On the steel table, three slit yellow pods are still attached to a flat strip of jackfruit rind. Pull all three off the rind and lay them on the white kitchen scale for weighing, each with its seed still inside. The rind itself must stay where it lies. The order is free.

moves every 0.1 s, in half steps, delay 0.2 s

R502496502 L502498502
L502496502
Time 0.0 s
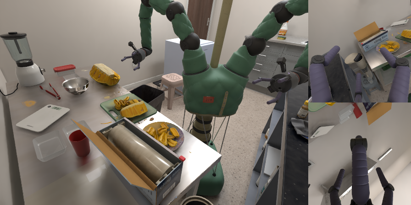C532 R462583506458507410590498457102e493495536 L613573396411507454454493588102e685487449

Re504500496 Le498500508
Re510502492 Le494504516
Re516506486 Le491506526
Re519506481 Le491508530
Re521510477 Le489512536
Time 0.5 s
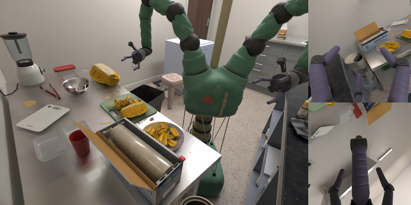C532 R462583506457507410590498457102e494496535 L613573396411507454454493588102e684488451

Re523510475 Le487514540
Re525512475 Le487516542
Re521512477 Le487516538
Re517512481 L502498502e491514530
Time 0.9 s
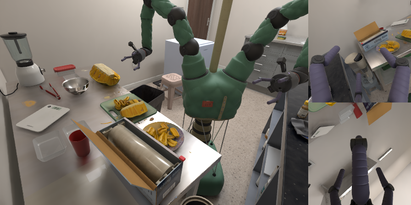C532 R462583506457507410590498457102e498497532 L613573396411507454454493588102e682490458

Le495512520
hold
hold
hold
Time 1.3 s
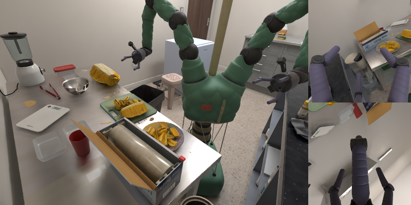C532 R462583506457507410590498457102e501498529 L613573396411507454454493588102e681491462

hold
R500502498504500502496 L490502508504502500460
R500506496510498504500 L475508517508504500460
R500512488520498507500 L447518534516508502460
R497520482530496509500 L423526548524512501500
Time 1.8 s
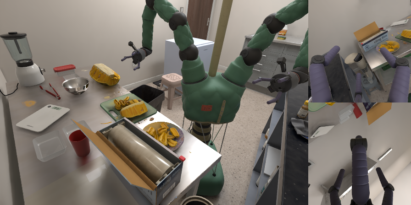C532 R462583506457508410590499457102e501498528 L612573397411508455454492588102e681491462

R497524476540494513500 L402534563532514501460
R495528474546494515500 L388538571536516501460
R495528474548494515500 L382540576538518501460
R497530474548494515500 L380542578538518501460
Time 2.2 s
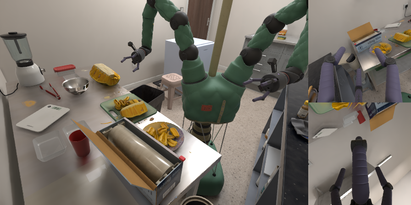C532 R462587503459521411591511460098e504494523 L600578404409513461460480589060e676492458

R497530476548494515500 L380542578538518501469
R497528476548494515500 L378542580540518503500
R495528476551494516500 L378540580540518503500
R495528474551494516500 L380540580540518503500
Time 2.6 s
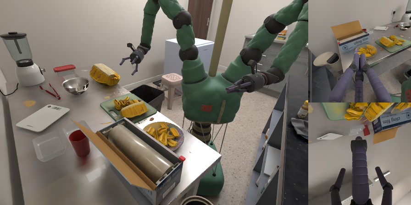C532 R461592499459540418591528468098e509489516 L580585416405519474468461586002e667494450

R495528476551494516500 L380540580540518501500
R497528476548494515500 L380540580538518501500
R497526476548494515500 L380540578540518501500
R497526476548494515500 L380540578540520503500
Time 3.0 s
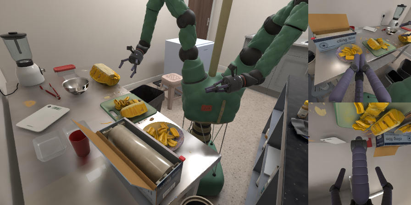C532 R459597494457557430588543481098e517485509 L561592428403523488477442578002e650498441

R495526476548494515500 L380542578542520503500
R495528474549492517500 L380542578542520503500
R491538462543488523500 L380542578542516501500
R490550446535484529500 L380544578542510501500
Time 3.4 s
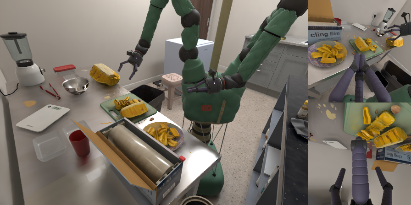C532 R458602490455571446585553497098e524482505 L541599440403523504485426566002e629504437

R488560434529480533500 L380546576542502497500
R488566428527480537500 L382548576540494495500
R488564428525478537500 L382550574540488493500
R490560434523480535500e472570491 L384552572540486491500
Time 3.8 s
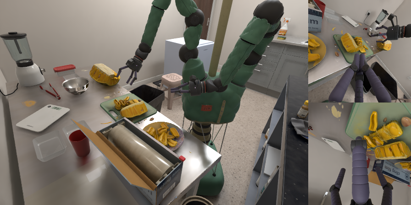C532 R456610481448573456575564516098e524488505 L522606452403522514487413548002e606511440

R492546450519484527500e474556491 L384554570542484489500
R495532466513490520500e482538493 L384554568544482489500
R499518482 L382556564544482489500
R500506490502496506500 L380552560540484491500
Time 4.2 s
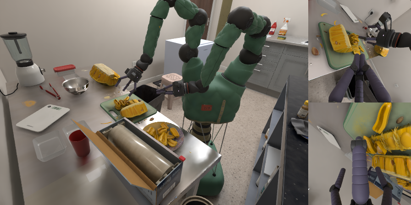C532 R454620471440568459561573532098e520497504 L503615463404524512480406526002e586518453

R500500496502498504500 L377544548528488493500
L383538538
L407528525508496498500
R502496500 L434518514
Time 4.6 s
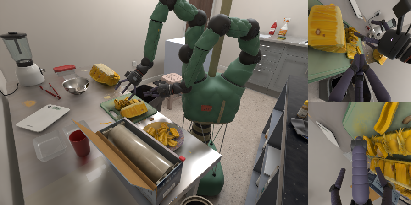C532 R453622469438567459557574535098e520499504 L484624472404527510473404505002e573527465

L462508507
L480500503
hold
hold
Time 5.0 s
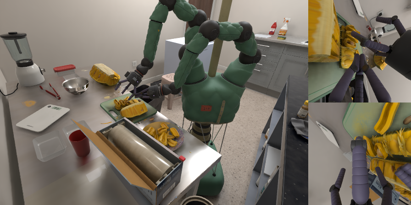C532 R453622469438567459557574535098e520499504 L473627475404528509472404503002e568531468

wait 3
R502496502
R504494502 L502494502
hold
R504494504
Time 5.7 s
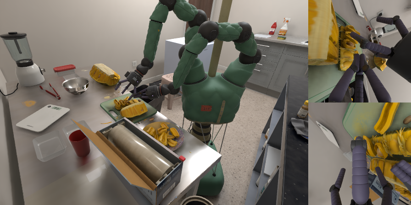C532 R453622469438567459557574535098e520499504 L472627475404528509473404503002e568531468

hold
hold
hold
R498504498 L496506502
R494514494 L490516504
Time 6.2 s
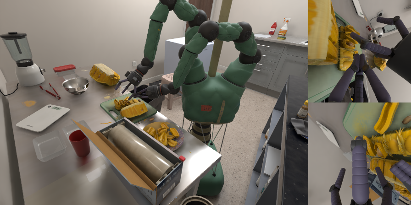C532 R454621469438567459557574535098e520498504 L472627475404528509473404503002e568531468

R486528490498500500500 L484526506
R480536489 L482528507
R480538489 L488520504
R482534489
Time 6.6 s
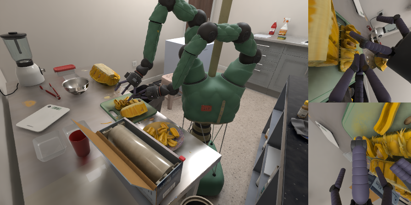C532 R452624468438567459557574535098e516502503 L471630475404528509472404503002e566535469

R486528488
R490522490
R494514494
hold
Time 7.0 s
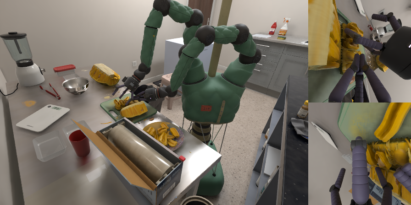C532 R449630466438567459557574535098e511507501 L469632475404528509473404503002e566536469

hold
R502498502500500502485
hold
hold
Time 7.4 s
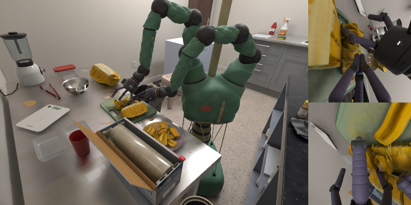C532 R448632466438567459557574534098e510508501 L469632475404528509473404503002e565536469

hold
hold
hold
hold
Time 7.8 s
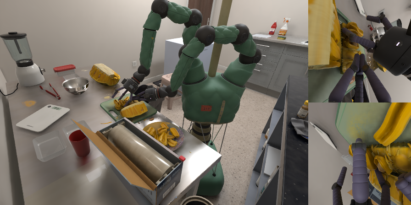C532 R448632466438567459557575535089e510508501 L469632475404528509473404503002e565536469

R500496500500500500504
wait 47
R502488502 L502500502
R502476502 L502502502
R502456502 L502502502
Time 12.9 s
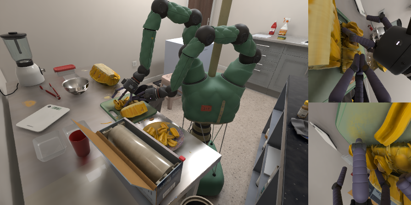C532 R448632466438567459557575535089e510508501 L469632475404528509473404503002e565536469

R504442502
R502440502
R502448502
R502466502
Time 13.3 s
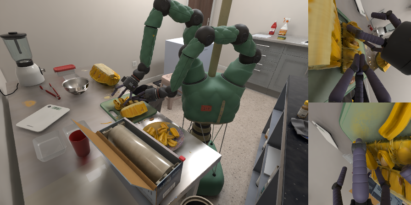C532 R448626466438566459557575535089e515502502 L469632475404527509473404503002e565537469

hold
hold
hold
hold
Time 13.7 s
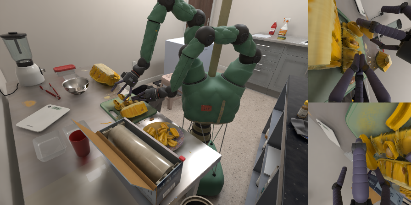C532 R448621466438567459557575535089e518500503 L469633475404527509473404503002e565537469

R490494496 L502496502
R474492489 L502494502
R443488478498498502500
R417484467498496502500 L502494502
R393480457498494504500
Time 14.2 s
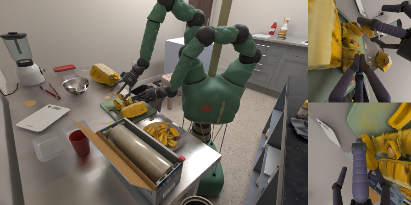C532 R445621465438567459557575535089e516500502 L469632475404528509473404503002e565536469

R378478450498494504500
R372478448496494504500
R370480448496494504500
R368482448496494504500
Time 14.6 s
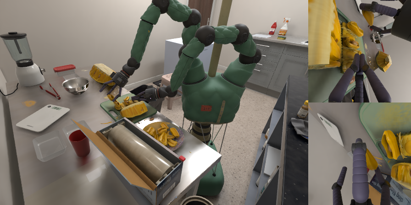C532 R428618458438565456555576536089e506503500 L469632475404528509472404503002e565536469

R368484446498494504500
R366484446498494504500
R368486446496494504500
R366490448496494504500
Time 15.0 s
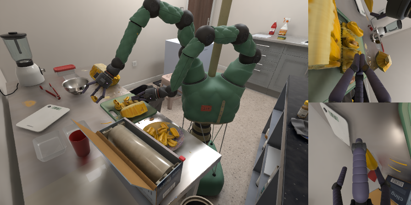C532 R407616449439564453552577536089e494509496 L469632475404528509472404503002e565536469

R368494446496494506500
R366496446496496506500
R368498446496496506500
R366500446496494506500
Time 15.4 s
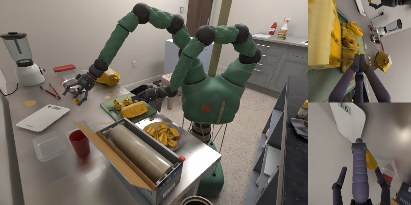C532 R385616440439562450550579537089e480518491 L469632475404528509472404503002e566536469

R368504448496494506500
R372506450496494504500
R378510452496496504500
R395524459496496504500
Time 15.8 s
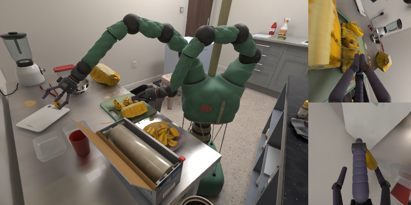C532 R364616431440559447546580537089e468532486 L469632475404528509472404503002e566536469

R417542469
R443558482
R468564491
R486558498
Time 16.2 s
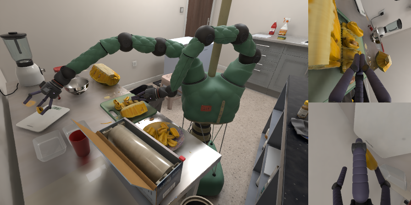C532 R347621424440558444544582537089e462557481 L469632475404528509472404503002e566536469

R498546502
R504528504
hold
R508502504
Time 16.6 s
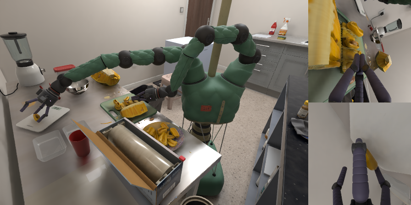C532 R343631423440557444544582537089e462574480 L469632475404528509473404503002e566536469

hold
hold
hold
hold
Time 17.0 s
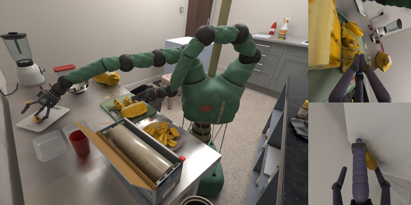C532 R343632423440557444544582537089e462575479 L469632475404528509473404503002e566536469

hold
R508494504500500500512
hold
hold
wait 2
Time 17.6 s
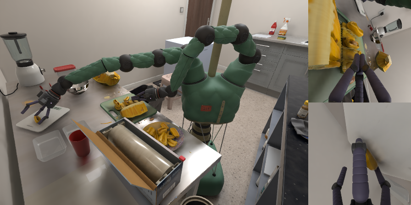C532 R343632423440557444544582537098e462576479 L469632475404528509473404503002e566536469

hold
hold
hold
hold
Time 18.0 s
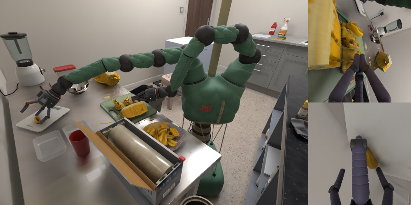C532 R343632423440557444544582537101e462576479 L469632475404528509473404503002e566536469

R510482504
R514466508500500502460
R522438513500500502460
R533418521500498500460
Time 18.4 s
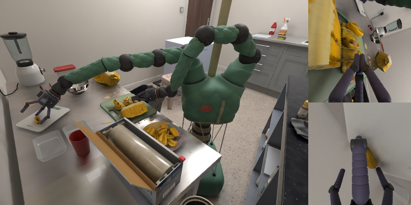C532 R343631423440557444544582537101e462572480 L469632475404528509473404503002e566536469

R559422530502488498500
R589440541506472498500
R616462548508460496460
R632474554510452496460
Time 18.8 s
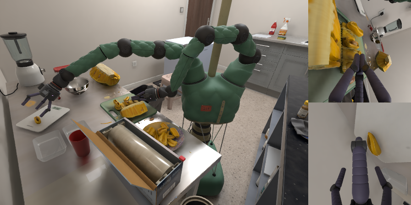C532 R350620427442558442542582540080e463549484 L469632475404528509473404503002e566536469

R642480558510450496473
R646484558510448494500
R646488558508448494500
R646490558508448494500
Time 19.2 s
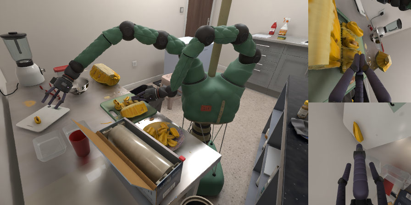C532 R371617436459562433531579554053e468530492 L469632475404528509473404503002e566536469

R646492560510450494500
R646494560510450494500
R644496560508450496500
R642500560506448496500
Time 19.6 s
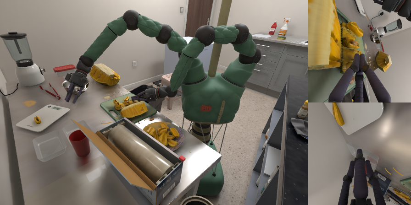C532 R393616444479566428517575564034e473519498 L469632475404528509473404503002e566536469

R640502558504448498500
R638504558504448498500
R640506558504446498500
R640508560504446500500
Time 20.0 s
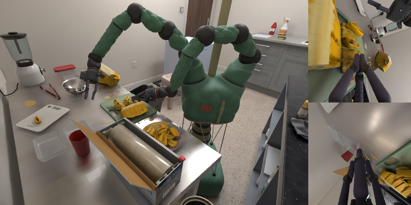C532 R415616453499568427500573568034e478513502 L469632475404528509473404503002e565536469

R642510562504446500500
R642510564502446500500
R640512562502448498500
R634510560502450498500
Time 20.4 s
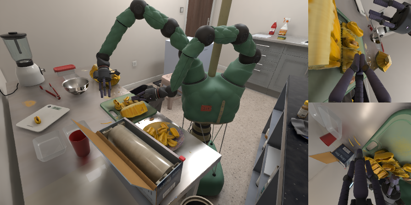C532 R437618462519570431480572567034e482508505 L469632475404528509473404503002e565536469

R612510551502458498500
R583506539502468498500
R553504524502480500500
R530502515
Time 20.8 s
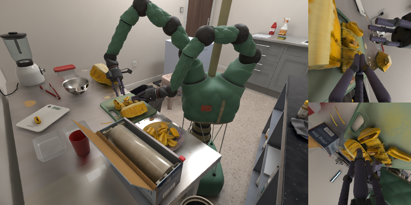C532 R455620470534570437465571561034e485505507 L469632475404528509473404503002e565536469

R516500510502494500500
hold
R504496504
Re510518500
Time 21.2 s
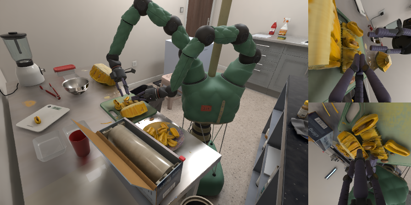C532 R459621472537571440462571560034e486505507 L469632475404528509473404503002e565536469

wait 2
R504502496
R508510488500498500500
R515524476
R519536467
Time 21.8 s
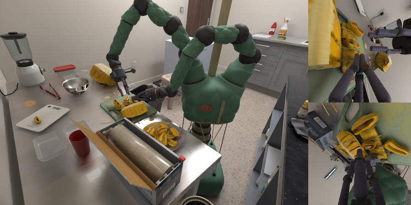C532 R459621471537571440462571560034e486505507 L469632475404528509473404503002e565536469

R519540469500498498500
R515540478
R510534488500498500500 L502496502
R506528496
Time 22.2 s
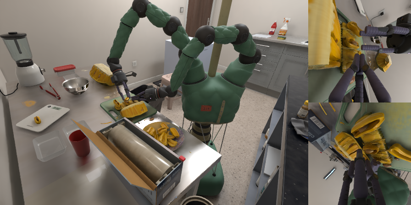C532 R461627466539571441462571559034e483509505 L469632475404528509473404503002e565536469

hold
hold
R502500500
R502498500500500500491
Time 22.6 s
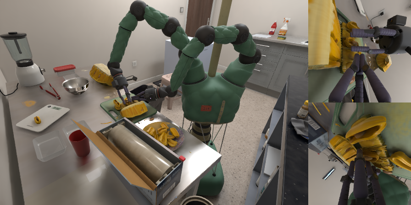C532 R462631465539571441461571559034e481511504 L469632475404528509473404503002e566536469

hold
hold
hold
hold
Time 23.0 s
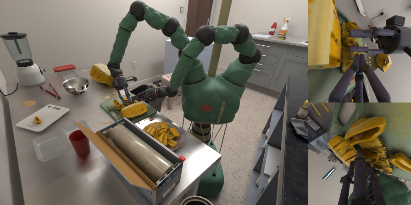C532 R462631465539571441461571559033e481512504 L469632475404528509473404503002e566536469

hold
hold
hold
R502496502500500500505
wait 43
R502488502 L502500502
R502476502 L502502502
R502456502
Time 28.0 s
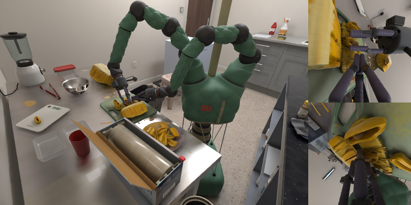C532 R462631465539571441461571559030e481511504 L469632475404528509473404503002e566536469

R502440502
R502440502
R502448502
R502466502
